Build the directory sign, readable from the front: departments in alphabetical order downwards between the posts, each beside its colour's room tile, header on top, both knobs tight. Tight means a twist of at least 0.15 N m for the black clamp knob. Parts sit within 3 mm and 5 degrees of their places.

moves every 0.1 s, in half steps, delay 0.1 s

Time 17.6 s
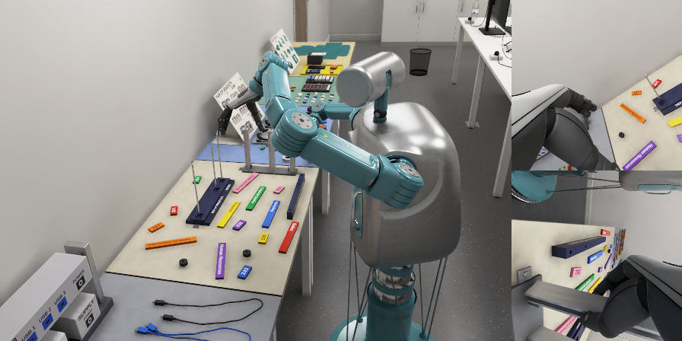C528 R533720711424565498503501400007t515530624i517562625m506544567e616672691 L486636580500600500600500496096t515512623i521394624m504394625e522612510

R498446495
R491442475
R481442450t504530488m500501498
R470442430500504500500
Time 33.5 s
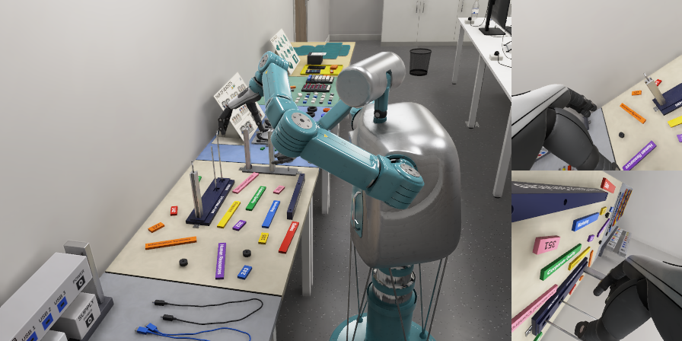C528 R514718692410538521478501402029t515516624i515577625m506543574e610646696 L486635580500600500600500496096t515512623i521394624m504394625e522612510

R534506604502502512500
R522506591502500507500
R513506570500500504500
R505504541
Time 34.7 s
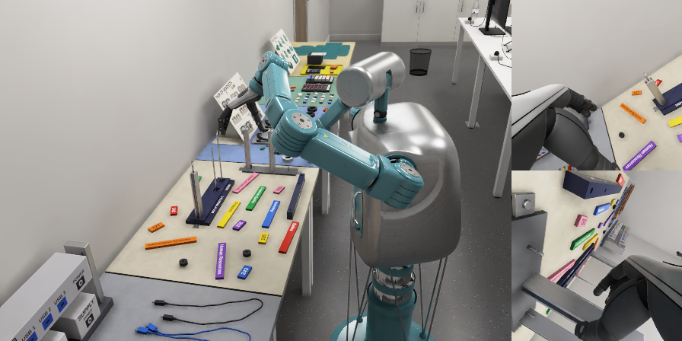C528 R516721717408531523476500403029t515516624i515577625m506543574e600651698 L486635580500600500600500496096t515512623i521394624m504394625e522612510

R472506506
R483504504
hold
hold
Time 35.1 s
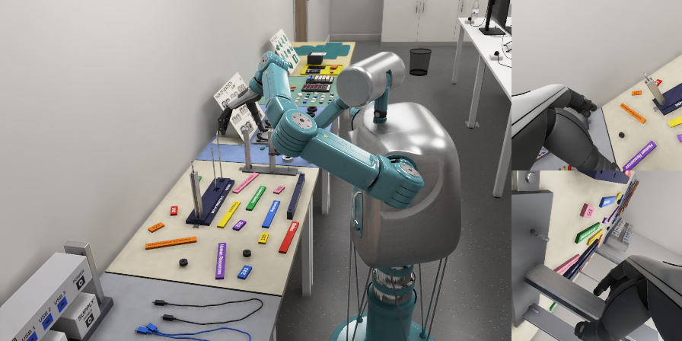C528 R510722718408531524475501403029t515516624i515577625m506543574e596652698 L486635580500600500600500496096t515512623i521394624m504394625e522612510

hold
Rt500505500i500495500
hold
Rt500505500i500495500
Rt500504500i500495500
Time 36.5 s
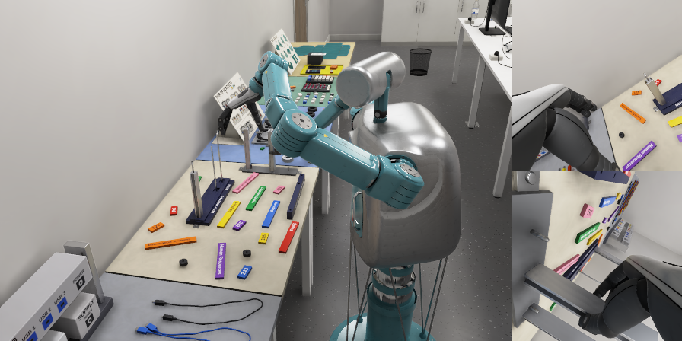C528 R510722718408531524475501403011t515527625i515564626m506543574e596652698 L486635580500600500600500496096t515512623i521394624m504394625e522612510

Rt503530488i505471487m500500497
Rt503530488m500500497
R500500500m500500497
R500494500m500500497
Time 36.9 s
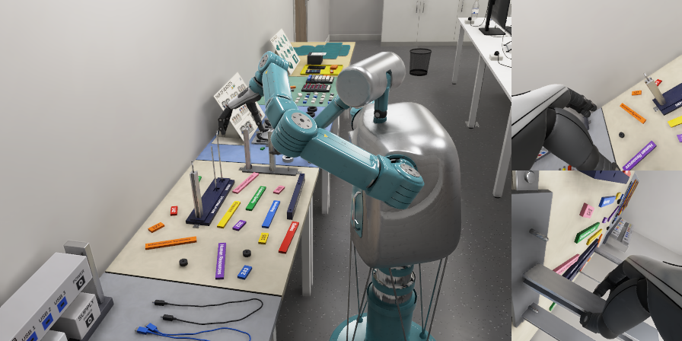C528 R510722718408531524475501403008t515530624i517562625m506543570e596652698 L486635580500600500600500496096t515512623i521394624m504394625e522612510

R500480500m500500497
R499462502
R501450503t504529488m500500497
R501442492497496497500
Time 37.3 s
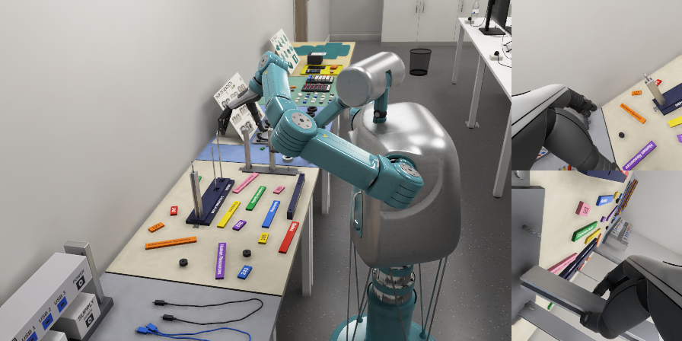C528 R510718718408531524475501403008t515530624i517562625m507543567e599651698 L486636580500600500600500496096t515512623i521394624m504394625e522612510

R501438475493488491500
R495432457493484484500m500501498
R483424444495480479500
R469420436498482478500
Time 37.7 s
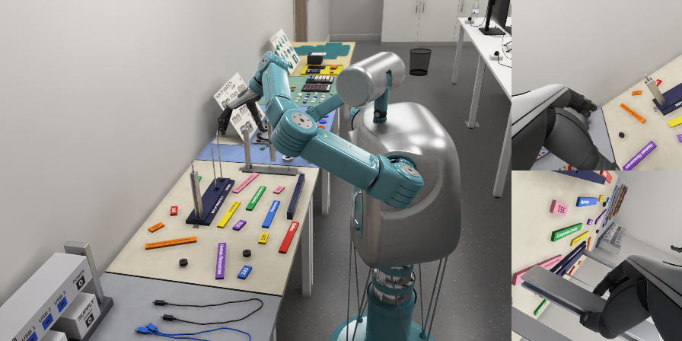C528 R510705713409538517481499402008t516530624i517562625m507544564e606645697 L486635580500600500600500496096t515512623i521394624m504394625e522612510

R455424435501488481500
R443428439505494487500
R435432442507498494500
R427436445504502500500
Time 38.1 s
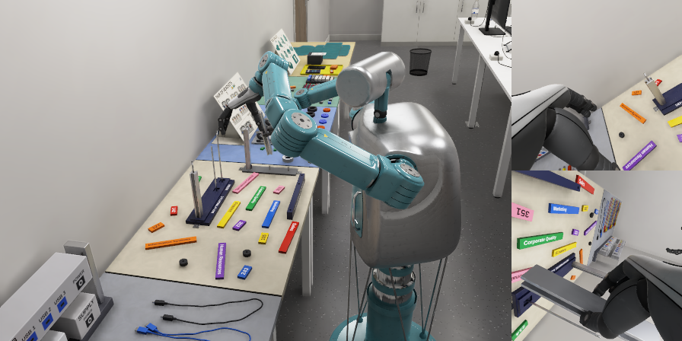C528 R502690699414551509491502400008t516530624i517562625m507544563e606640697 L486635580500600500600500496096t515512623i521394624m504394625e522612510

R421440449505506504500
R418444452504508506500
R417446454503508510500t505529488m500501499
R414450457502508512500
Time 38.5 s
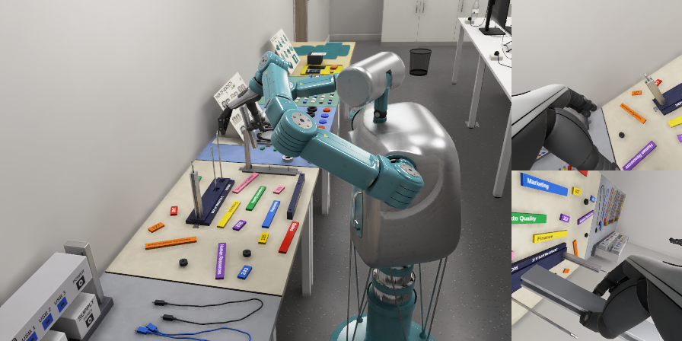C528 R485678688414549514487507401008t516530624i517562625m507544563e597642698 L486635580500600500600500496096t515512623i521394624m504394625e522612510

R411452458500510515500
R410456462498510516500
R409456464497508518500e417544487
R410462467497508518500
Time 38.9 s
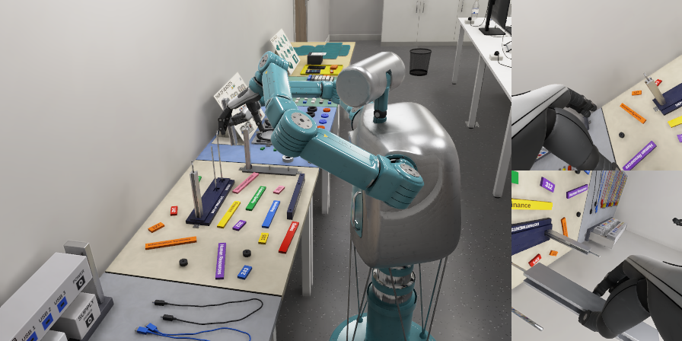C528 R466668680411541520480505402009t518530624i517562625m507545562e582652698 L486635580500600500600500496096t515512623i521394624m504394625e522612510

R417470470496506516500
R442488479497504512500
R473508492
R496516499
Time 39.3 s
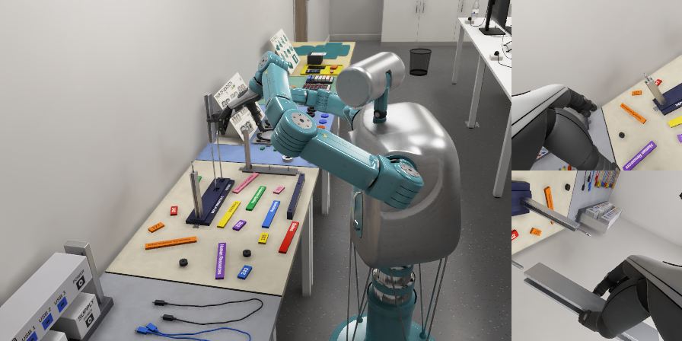C528 R449662674408532523476500403009t518530624i517562625m507545562e567659694 L486636580500600500600500496096t515512623i521394624m504394625e522612510

hold
hold
hold
R500500500
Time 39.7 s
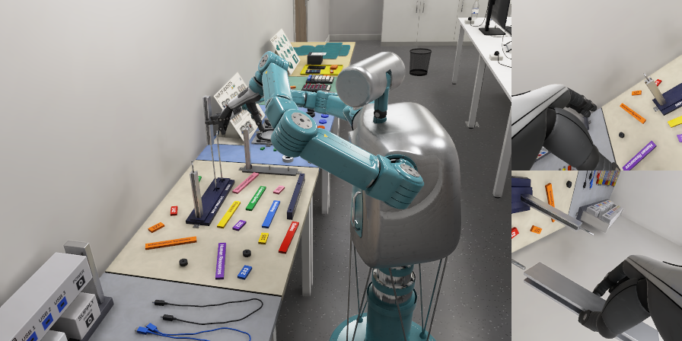C528 R449664674408531523476500403009t518530624i517562625m507545562e567660693 L486635580500600500600500496096t515512623i521394624m504394625e522612510

R501502503501498498500
R502504501501496498500
R500504500501496498500
R500506500501496498500
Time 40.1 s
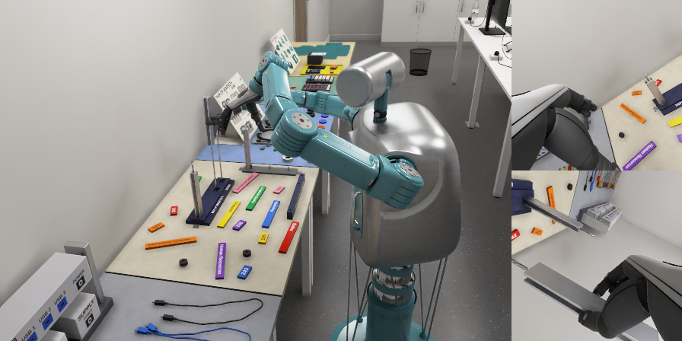C528 R449664674408532522477501403009t518530624i517562625m507545562e567660693 L486636580500600500600500496096t515512623i521394624m504394625e522612510

R500508500
R500510500
R500510500
R502508501
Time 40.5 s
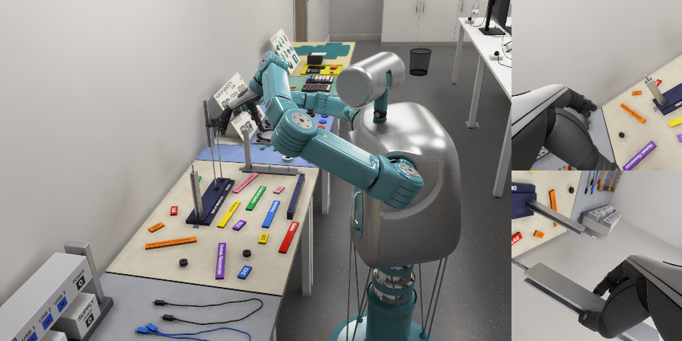C528 R449667674408532521479501402009t518530624i517562625m507545562e566661693 L486636580500600500600500496096t515512623i521394624m504394625e522612510

R502508501
R500508500
R501510498
R501508498
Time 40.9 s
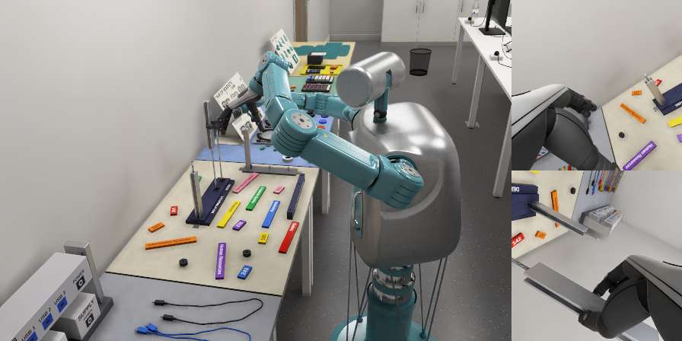C528 R449669674408532521479501402009t518530624i517562625m507545562e567661693 L486635580500600500600500496096t515512623i521394624m504394625e522612510

hold
hold
hold
R500522500
R500548500
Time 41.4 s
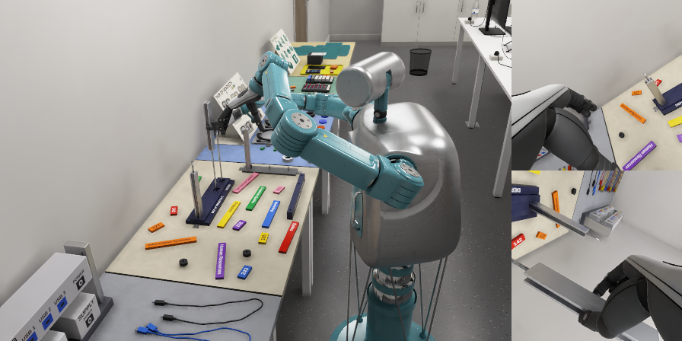C528 R449670674408532521479501402009t518530624i517562625m507545562e567662693 L486636580500600500600500496096t515512623i521394624m504394625e522612510

R500572500
R500584500
R502592501
R500592500
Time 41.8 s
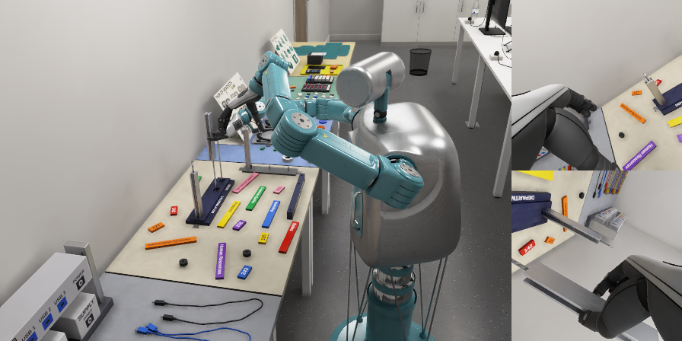C528 R448683674408532520479501402009t518530624i517562625m507545562e568667692 L486636580500600500600500496096t515512623i521394624m504394625e522612510

R500592500
R501594498
R501592498
R502588501
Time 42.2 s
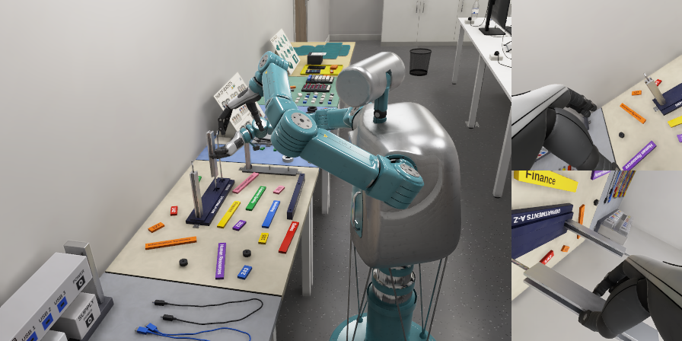C528 R448703674408532520479501402009t518530624i518562625m507545562e567678688 L486636580500600500600500496096t515512623i521394624m504394625e522612510

R502560501
R500532500
R500514500
R501514498
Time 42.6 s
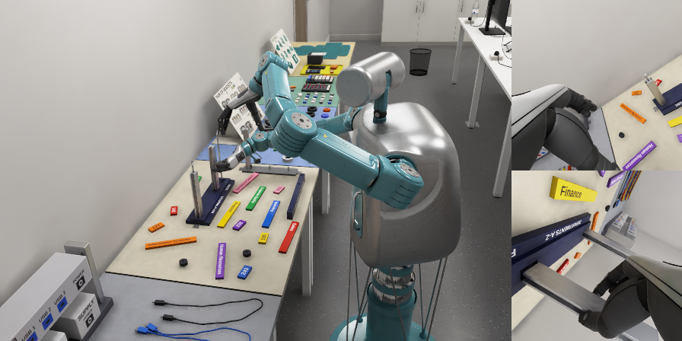C528 R448717674408532520479501402009t518530624i518562625m507545562e567686684 L486636580500600500600500496096t515512623i521394624m504394625e522612510

R500512500
R500510500
hold
hold
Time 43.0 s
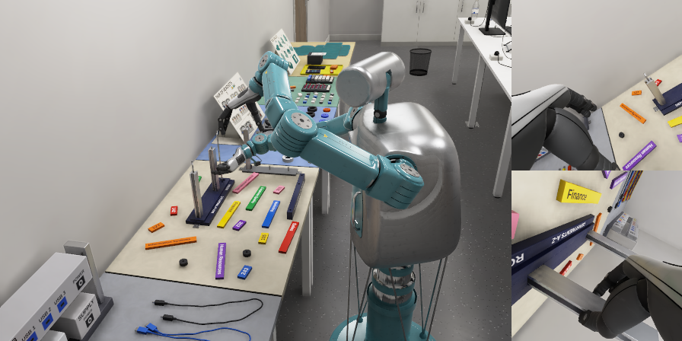C528 R448719674407532520479501402009t518530624i517562625m507545562e566688682 L486635580500600500600500496096t515512623i521394624m504394625e522612510

hold
Rt502522492i502478491
R500500500t501508498i501492498
R500498500t501500500i501500500
R502496501t501499500i501501500
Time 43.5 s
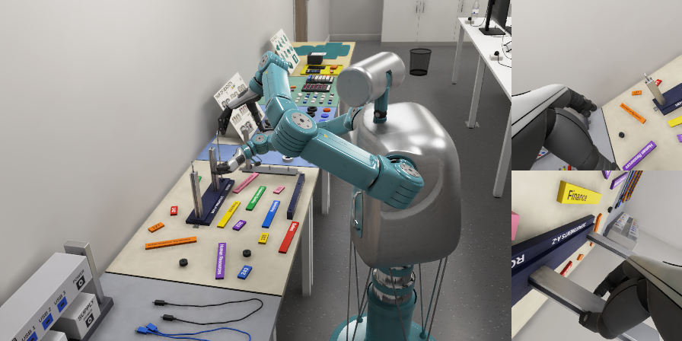C528 R448720674408532520479501402010t517529624i517562625m507545562e566688682 L486636580500600500600500496096t515512623i521394624m504394625e522612510

R512496498t500499500i500502500
R522492494t500498500i500502500
R534488490t500495500i500505500m500499502
R543486489t499491500i499509500m500498506
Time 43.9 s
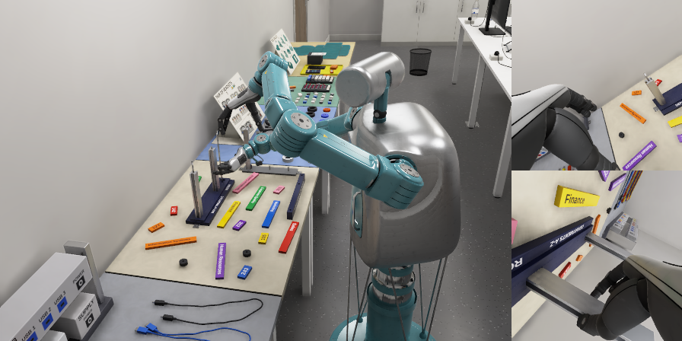C528 R451719673408532521479501402016t517525624i517567625m507545562e568687684 L486636580500600500600500496096t515512623i521394624m504394625e522612510

R538490491t498492500i498509500m500498507
R526492493t499496500i499505500m500499507
R515496495t499499500i499501500m500500506
hold
